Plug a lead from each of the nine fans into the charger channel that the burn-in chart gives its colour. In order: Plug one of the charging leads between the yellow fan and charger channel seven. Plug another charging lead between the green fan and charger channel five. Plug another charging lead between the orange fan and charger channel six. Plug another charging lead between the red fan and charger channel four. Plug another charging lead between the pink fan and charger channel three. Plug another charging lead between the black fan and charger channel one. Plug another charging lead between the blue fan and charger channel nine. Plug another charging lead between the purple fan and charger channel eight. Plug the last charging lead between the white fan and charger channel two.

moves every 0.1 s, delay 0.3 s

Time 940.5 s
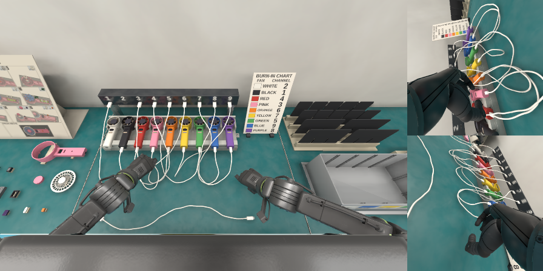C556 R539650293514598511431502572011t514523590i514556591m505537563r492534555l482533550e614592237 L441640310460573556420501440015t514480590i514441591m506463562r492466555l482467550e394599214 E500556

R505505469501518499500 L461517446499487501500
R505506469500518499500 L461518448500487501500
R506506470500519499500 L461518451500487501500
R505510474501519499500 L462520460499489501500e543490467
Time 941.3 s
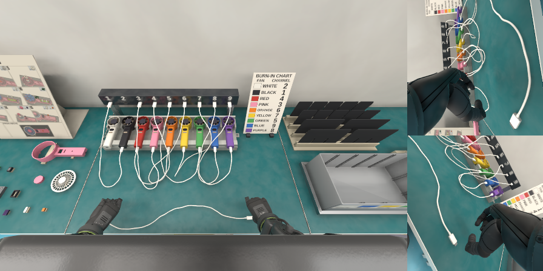C556 R543654272519598505471501596011t514523590i514556591m505537563r492534555l482533550e608595214 L414652274446573541440501420015t514480590i514441591m506463562r492466555l482467550e413581176 E500556

R503518500500510499500 L479517500499496500500
R502511501500506499500 L487510501
R501505501500503500500
L498501501500499500500
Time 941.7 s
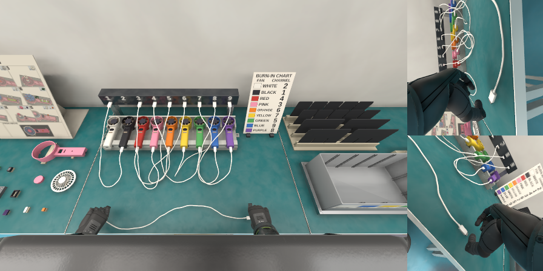C556 R544662268520598501491500600011t514523590i514556591m505537563r492534555l482533550e601598208 L402661270442573536448501415015t514480590i514441591m506463562r492466555l482467550e418585175 E500556

L500500500
hold
hold
hold
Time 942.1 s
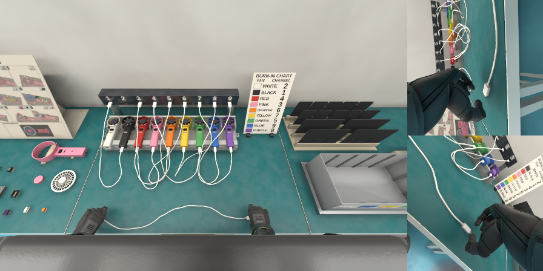C556 R545664268521598500497500600011t514523590i514556591m505537563r492534555l482533550e599600207 L399663270441573535449501414015t514480590i514441591m506463562r492466555l482467550e417586176 E500556

L500500501
R501501502 L501501502
hold
hold
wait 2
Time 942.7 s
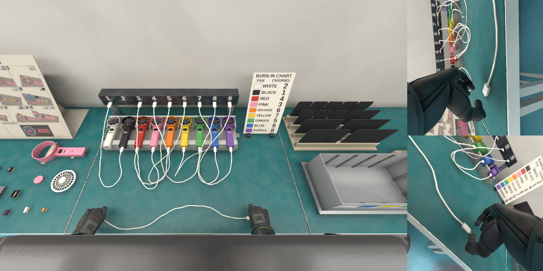C556 R545664268521598501497500600011t514523590i514556591m505537563r492534555l482533550e599600207 L398663270441573534450501413015t514480590i514441591m506463562r492466555l482467550e418587176 E500556

R498504502 L504504502
R496509504500501500500 L507508503
R495514505 L508513503
R496516504 L506516502
R498514503 L504514501
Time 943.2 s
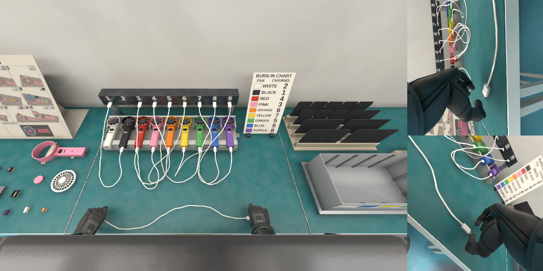C556 R545665269521598501497500600011t514523590i514556591m505537563r492534555l482533550e599600208 L399664270441573534450501413015t514480590i514441591m506463562r492466555l482467550e418587177 E500556

R499510501 L502510501
L501505500
R500503500 L500502500
Ri500500501
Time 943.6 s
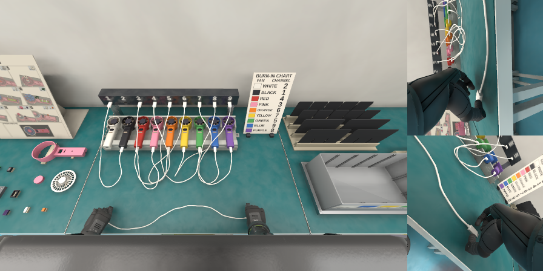C556 R544670270521598500498500600011t514523590i514556591m505537563r492534555l482533550e596603208 L401669271441573534450501413015t514480590i514441591m506463562r492466555l482467550e421591178 E500556

hold
Rt500499501
Rt500502501i500499502 Lt501498501i500502501
Rt500504500i500496501 Lt501496500i500505500
R500502500
Rt500503500i500496501 Lt501496500i501505500
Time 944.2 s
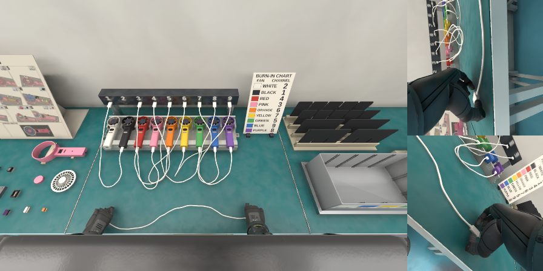C556 R543671270521598501498500600011t514523590i514556590m505537562r492534555l482533550e596603208 L401670271441573534450501413015t514479590i514441591m506463562r492466555l482467550e422592179 E500556

R501502499i500496501 Li501505500
Rt500502500i500496501 Li501505500
Ri500496501 Lt500498500i500505500
Rt500502500i500496501 Lt500501500i500501500
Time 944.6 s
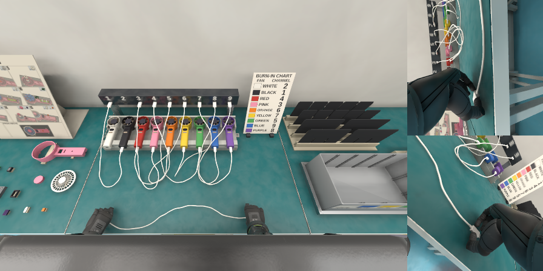C556 R543671270521598501498500600006t514527590i515553591m505537562r492534555l482533550e596603208 L401670271441573534450501413008t514476590i515446592m506463562r492466555l482467550e422592178 E500556

Rt500498500i500500501 Lt500499499i500503499m500500499r500500499l500500499
Rt500501499i500498499m500500499r500500499l500500499 Lt501497498i501503498m500500497r500500497l501500498
Rm500500497r500500497l500500498 Lt501495498i501505498
Rt501503499i501496499 Lt501496499m500500497l501500498
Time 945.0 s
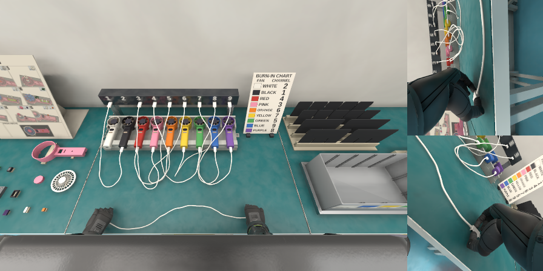C556 R544671270521598501498500600003t514528590i515550591m505537562r492534555l482533550e596603208 L401670271441573534450501413007t514475591i515449592m506463562r492466555l482467550e422592178 E500556

Rm500500497l501500498 Lm500500497r500500498l500500498
Rt501503499i500497500m500500497r500500498l501500498 Lr500500498l500500498
Rr500500498 Lm500500497r500500498l500500498
Rm500500497r500500498l500500498 Lr500500498l500500498
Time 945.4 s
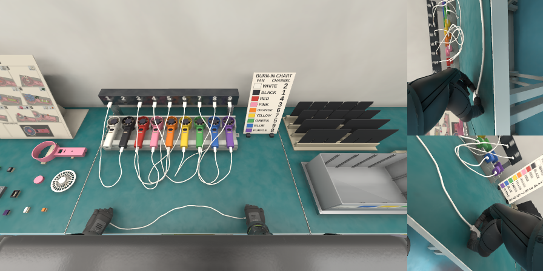C556 R544671270521598501498500600003t514528590i515550590m505537560r492533553l482533548e596603208 L401670271441573534450501413006t514474590i515449591m506463558r492466552l483467548e422592178 E500556

Rr500500498
hold
R500501499t501505498i501496499m500500499r500501499l500501499 Lt501495498i501506497r500499499l500499499
R500499499t501510496i502491496 L500499500t501490496i502510495
R499496499t502515493i503487493r500501499l500501499 L500497500t502485493i503515492m500500499
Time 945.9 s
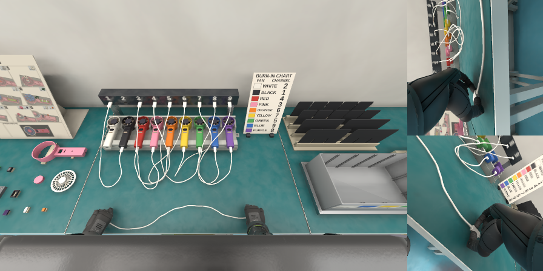C556 R544671270521598501498500600002t515528590i515549590m505537556r492533550l482533546e596603208 L401670271441573534450501413006t514474590i515449591m506463555r492466549l482467545e422592178 E500556

R497491499i502486492m500501499l500501499 L501494499t501487494i502513493r499499499l500499499
R494486500500498500500t501511495i502489495m500501498r500501498 L503490499t501491496i501509495m500499498
R486484504500494500500t500506497i501493497l500501499 L507487502500501500500t501493497i499506496r500499499l500499499
R478482509500490500500l500501499e489508500 L512484507500503500500i497506496r500499499
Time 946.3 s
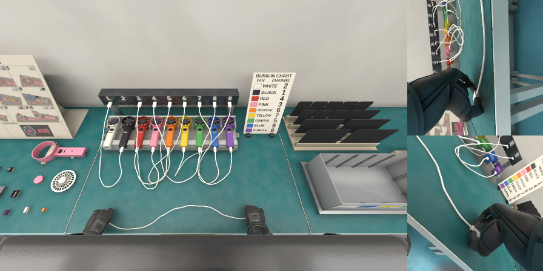C556 R543671270521598500498500600002t515529590i516549591m505537555r492534549l482534545e596603208 L401670271441573534450501413005t515474590i515450592m506463555r492466549l482466544e422592178 E500556

R468483515500485500500t501506497r499501499e484514505 L519483514500507500500
R461483519500482500500t502507497e482517513 L525483521500511500500
R457483522500479500500e483519523 L531483527500514500500
R457483522500479500500t502509496i502492496e484519528 L535482531500515500500i501507496
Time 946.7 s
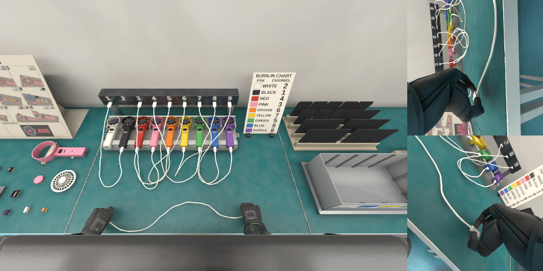C556 R538664272521598502490500599002t514528590i515549592m505538553r492535548l482535543e594604208 L404664272442573535448500414006t515474590i515450592m506462553r492464547l482465543e420589177 E500556

R457483522500478501500t502510495i502491495 L537482532500516500500
R459484521500478501500t501512494i502489493 L537481532500516500500t501491496i502509495
R461485520500478501500t502513493i502488492 L537481532500516500500t501489495i502510494
R462485519500478501500t502514492i501486491 L537481532500516499500t501488494i502512493
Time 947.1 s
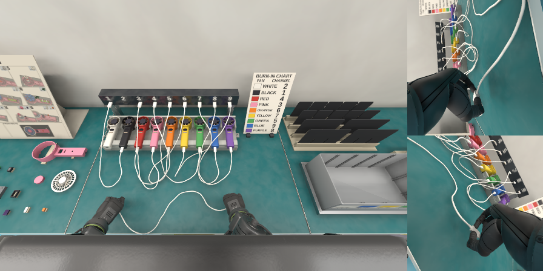C556 R525659278521598506469500595002t515529590i515549591m505538553r491536547l482535543e588611214 L414659281447573543437500422006t515474590i515450592m506462553r492464547l482465543e411588182 E500556

R462485518500478501500t502515492 L537481532500517499500t501486493i502513492
R462485518500478501500 L537481533500517500500t502484492i503514491
R461485519500478501500 L537481533500517500500
R459484520499479500500 L537481532500516499500i502516491
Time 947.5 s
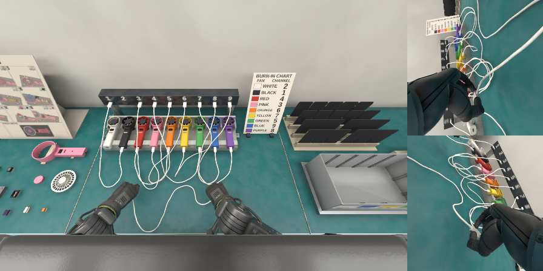C556 R509653286518598512442500581002t514529590i516549591m505538553r491536547l482535543e582617226 L429652294458573554422500438006t515474590i515450591m506462553r492464547l482465543e398590194 E500556

R455482522499480500500 L537481532500516499500
R451481524499480501500e468500555 L537481532500515499500
R450480524500481501500e468495558 L535482530500514500500
R453481523500482501500e473487562 L532483527500513499500
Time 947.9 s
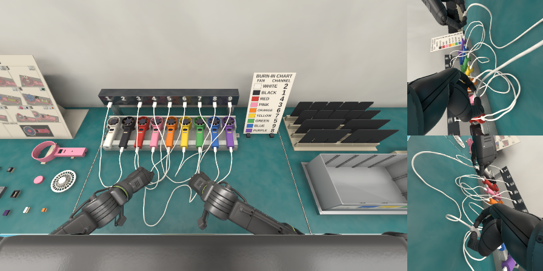C556 R494648293514598516423501564002t514529590i516549592m505538553r491536547l482535543e575620239 L443645305469573561411500454006t514474590i515450592m506462553r492464547l482465543e389592213 E500556

R462484518500486501500e480483555 L525486520500510499500
R474489513499490501500e488483544 L517490514500507499500
R486493506499494501500e495488526 L510494507
R492496502e496494514
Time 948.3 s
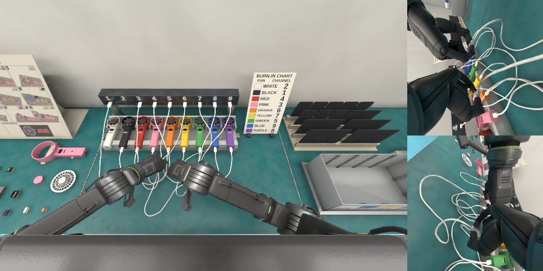C556 R479642300510598519411501546002t514529590i516549592m505538553r491536547l482535543e563619259 L454640314478573565405500468006t515474591i515450592m506462553r492464547l482465543e387595230 E500556

L509497496501500501500
hold
hold
hold
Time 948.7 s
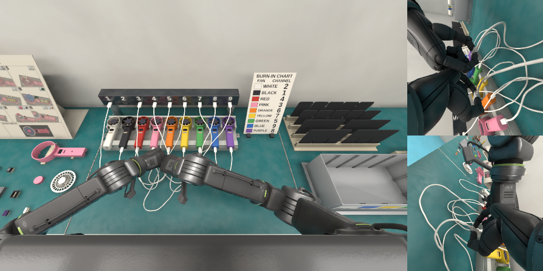C556 R472639303506598520407498537001t514529590i516549592m506536550r491536547l482535543e562614269 L457638319484574566403501475006t515474591i515450592m506462553r492464547l482465543e386594237 E500556

B500504500
B500513500
B499525500
B499535500
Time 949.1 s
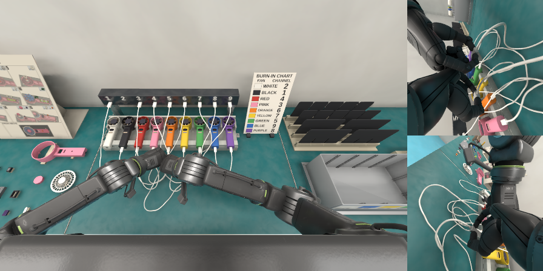C556 R472639303505598521407497537001t514529590i516549592m506536550r491536547l482535543e562614269 L457638319484574566403501475006t515474591i515450592m506462553r492464547l482465543e386594238 E500556

B499544500
L503498495 B499551500
B499556500
B499559500
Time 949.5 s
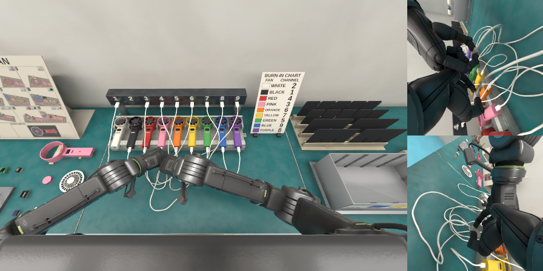C556 R471639303505598521407497537001t514529590i516549592m505536550r491536547l482535543e563614269 L456638319484574566403501475006t515474591i515450592m506462553r492464547l482465543e387594238 E500556

B498559500
B498558500
B499554500
B499548500
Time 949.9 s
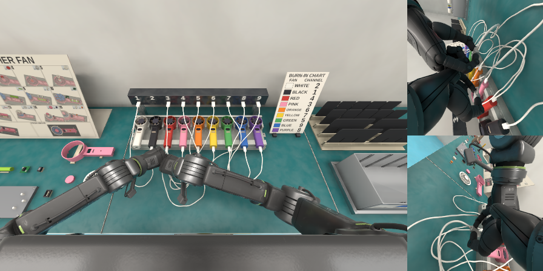C556 R472639303505598521407497537001t514529590i516549592m505536550r491536547l482535543e562614269 L457638319484574565403501475006t515474591i515450592m506462553r492464547l482465543e386594238 E500556

L508498495 B499539500
B500530500
B500520500
hold
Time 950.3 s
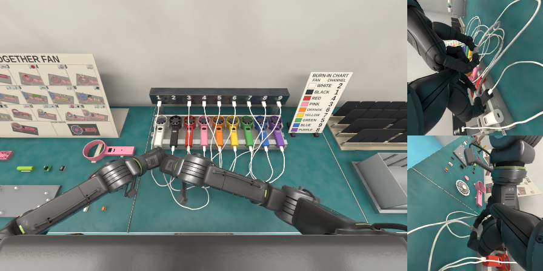C556 R473639303506598521407498537001t514529590i516549592m505536550r491536547l482535543e565614269 L458638319484574565403501475006t515474591i515450592m506462553r492464547l482465543e390594238 E500556

hold
hold
hold
hold
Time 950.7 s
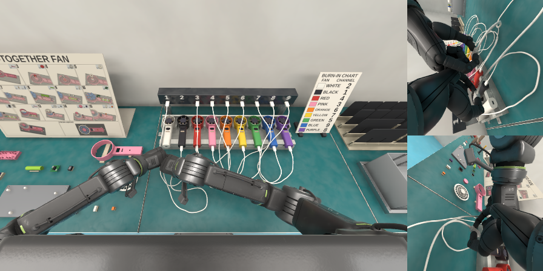C556 R473639303506598521407498537001t514529590i516549592m505536550r491536547l482535543e564614269 L458638319484574565403501475006t515474591i515450592m506462553r492464547l482465543e388594238 E500556

hold
hold
hold
hold
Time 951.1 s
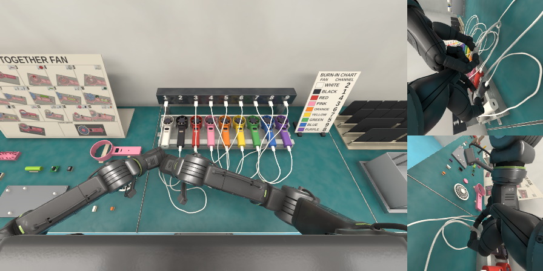C556 R472639303505598521407497537001t514529590i516549592m505536550r491536547l482535543e562614269 L457638319484574565403501475006t515474591i515450592m506462553r492464547l482465543e386594238 E500556

R499500507498500498500 L509496502501500501500
R499500514498499498500e497490518 L512493512501501501500
R499501524498496497500e500483529 L517488529502503501500
R500501533498493497500e499479533 L522483543502505502500
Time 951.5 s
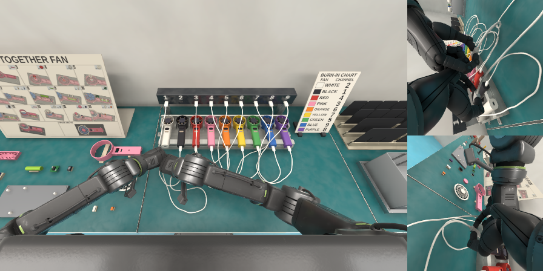C556 R472639303505598521407497536001t514529590i516549592m505536550r491536547l482535543e562614269 L457638319484574565403501475006t515474591i515450592m506462553r492464547l482465543e386594238 E500556

R499502539497490497500 L527479553501506501500
R498502544498488497500 L529477557500506501500
R492502540498487497500 L529476558501507501500
R487503537498487496500 L528477557501507502500
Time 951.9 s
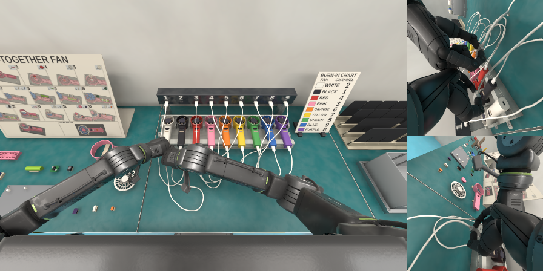C556 R472638310504598522405497532002t514529590i516549592m505538553r492535544l481535543e564610276 L460636329487573567402501479006t515474591i515450592m506462553r492464547l482465543e389595247 E500556

R481503527497488497500 L522480559501507502500
R476502520499488498500 L518483559501507500500
R474502514500489499500 L514487556501506500500
R475502511500491500500 L509492550501506500500
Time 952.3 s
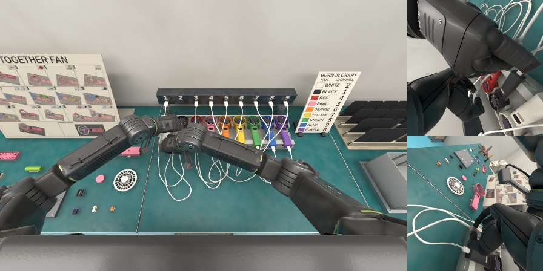C556 R469639324503598522402498518002t514529590i516549592m505538553r491536547l482535543e560604285 L469629350492573568401500489006t515474591i515450592m506462553r492464547l482465543e396595267 E500556

R481501507500493501500 L506496539501505500500
R488500504500495501500 L503498527
R494500501 L502498514
R498499500t502511494i501489493 L502498505501501500500
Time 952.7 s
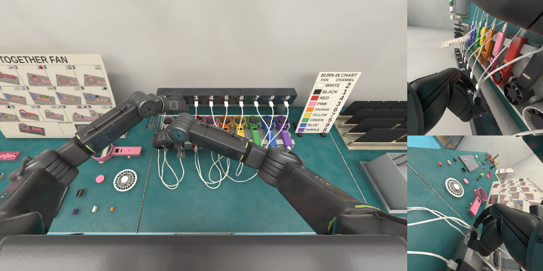C556 R460641330501598521400500503002t514529590i516549592m505538553r491536547l482535543e550599290 L474625371498573568400500498006t515474591i515450592m506462553r492464547l482465543e406590282 E500556

Rt501506497i500493496m500500499 Lt501488494i503512493
Lt500492497i501508496l500500499
hold
Lt500492496
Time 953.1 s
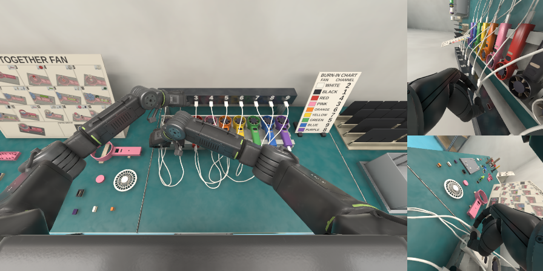C556 R457641331500598520400500500002t514529590i517549592m505538553r491536547l482535543e547597291 L475625377500573568400500500006t515474591i515450592m506462553r492464547l482465543e410588287 E500556

hold
R502499498
R502499497 L502499498
hold
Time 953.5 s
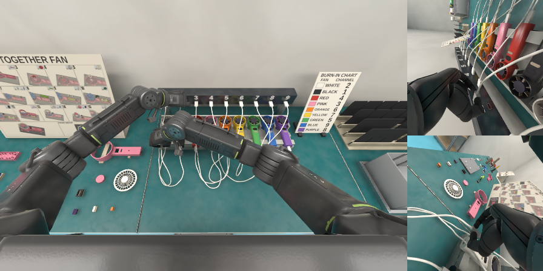C556 R457641332500598521400500500002t514528590i515549592m505538552r491536547l482535543e547597291 L475625377500573569400500500006t514474591i515450592m506462553r492464547l481465542e410588287 E500556

hold
L501499498
hold
hold
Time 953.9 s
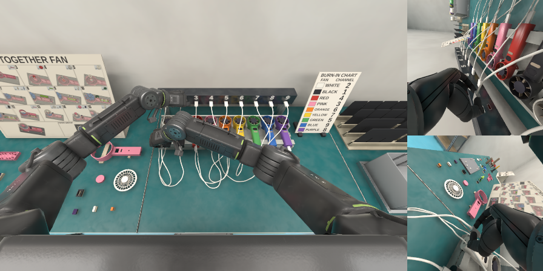C556 R457641331500598521400500500002t514528590i515549592m505538552r491536547l482535543e547598291 L475625377500573569400500500006t514475591i515450592m506462553r492464547l481465542e410588287 E500556

R500505500 L500504500499500499500
R500513500499500501500 L499510502498501498500
R499522501497501502500 L498518504496501498500
R499529502496501503500 L498522506495502497500
R498533503496501504500e489504496 L498520507
R498533503496501504500t502509496i502492495m500500501e489499500 L499514508498501498500
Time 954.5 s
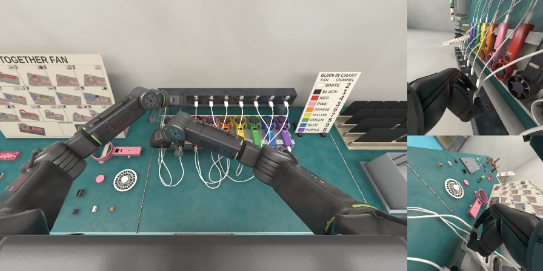C556 R457643331499598520400499500002t514528590i515549592m505538552r491536547l482535543e546598291 L475626377501573568400501501006t514475591i515450592m506462553r492464547l481465542e411589287 E500556

R499526505497501503500t501510495i502490494e489495503 L500507507
R500517506t501512494i502489493e490494504 L501502505
R500508506t502513493i502488492e492493505
R500504505t501509496i501492495e494494505 L501499500500500501500
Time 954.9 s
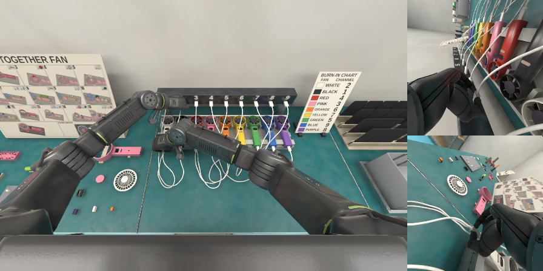C556 R456654332496599515400496501002t514528590i515549592m505538552r491536547l482535543e543599289 L474633380505576564400504503006t514475591i515450592m506462553r492464547l481465542e415590289 E500556

R501500504t501506497i499494497
hold
L501499499
R501499499
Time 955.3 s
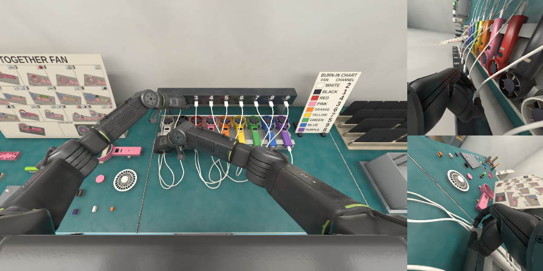C556 R455659335495599514400494502002t513529590i517549592m505538553r491536547l482535543e541597291 L474634381505577564400504503006t514475591i515450592m506462553r492464547l481465542e417590290 E500556

hold
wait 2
R501499499499504503500e502499501 L501499500499500500500
R501499501498507505500e505498502 L501499501
R501500504498506505500 L501499504
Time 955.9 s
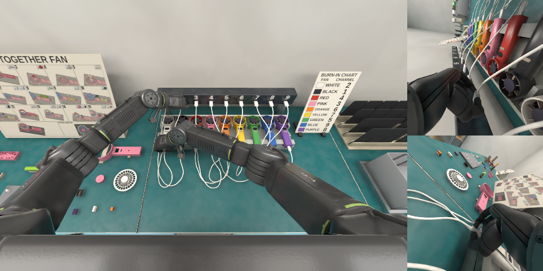C556 R455659335495599514400494502002t513529590i516549592m505538553r491536547l482535543e540597291 L474634381505577564400504503006t514475591i515450592m506462553r492464547l481465542e417590290 E500556

R501500506e498494505 L501499506t502492497
R501499506t501508497i501493496 L501499505
Rt501507497 Lt502491496i502508495
R501499501500501500500t501509496i501492496 Lt500489495i502510494
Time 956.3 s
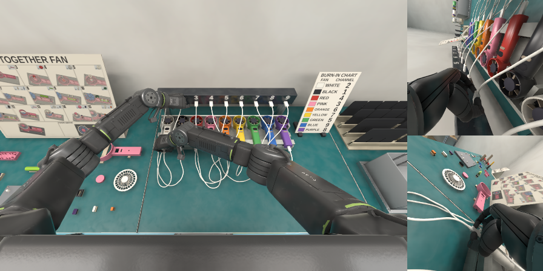C556 R455659336491599512401490508002t514528590i516549592m505538553r491536547l482535543e542596292 L474634382505577563400504503006t514475591i515450592m506462553r492464547l481465542e418590291 E500556

Rt501511495i501490495 Lt500488495i502511494
Rt501512494i501488493 Lt500486494i502512493
R502500501t502514493i502487492 Lt501484493i503514492
Rt502516492i502486491 Lt501483491i503515490
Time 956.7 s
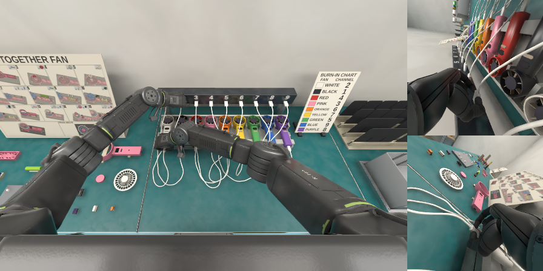C556 R455659338490599512401489508002t514528590i516549591m505538553r491536547l482535543e541595293 L474634384505577563400504503006t516475590i515451592m506462553r492464547l481465542e419589292 E500556

Rt502517491i501485490 L502499500500500499500i500515490
hold
R502500500 L500500502500501501500
R501500498 L500499504500505506500
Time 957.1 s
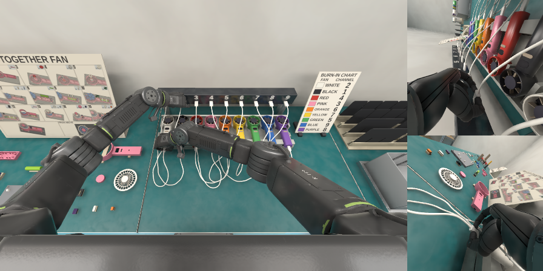C556 R455659338490599512401489509002t515528590i515548592m505538553r491536547l482535543e541595293 L474634384505577563400504503006t515474591i516450592m506462553r492464547l481465542e419589292 E500556

R501500495e502498502 L499499505500507508500
R501500493t502516491i503485490 L500499505500505507500
R501500493t501511494i501489494m500500499
Rt501508496i501492496
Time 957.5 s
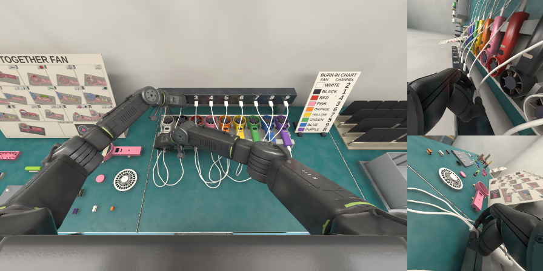C556 R455659338490599512401489509002t515528591i516549592m505538553r491536547l482535543e541595293 L474634384505577563400503505006t517474591i515451592m506462553r492464547l481465542e420589293 E500556

hold
hold
hold
L500500504501501502500t499481490i504517489
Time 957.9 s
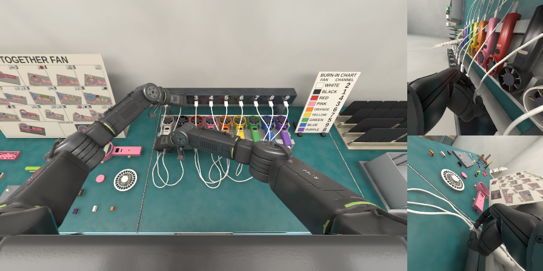C556 R455659336491599512401489509002t515528591i515549592m505538552r491536547l482535543e543595294 L474634385503578563400497509006t518474590i515451592m506462553r492464547l481465542e421587294 E500556

L500500505501502504500t499479488i504519487
R501499500 L500500506t499478487
L500500505500501503500i504519486
hold
hold
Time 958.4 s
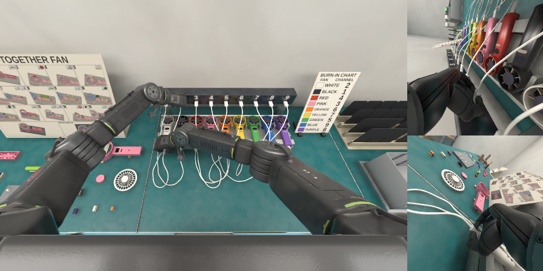C556 R455659336491599512401489509002t515528591i515549592m505538552r491536547l482535543e543595294 L474634385503578563401495510006t518474590i515451592m506462553r492464547l481465542e421587295 E500556

hold
L502499503500500498500
L502499505500500497500
hold
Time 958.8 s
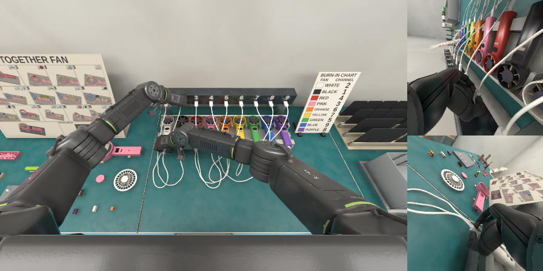C556 R455659336491599512401489509002t515528591i515549592m505538552r491536547l482535543e543595294 L473634386501578563401492511005t518474590i516450592m506462553r492464547l481465542e422586296 E500556

hold
hold
L502500502t499483491i503516490
L502499500t499494497i501506497
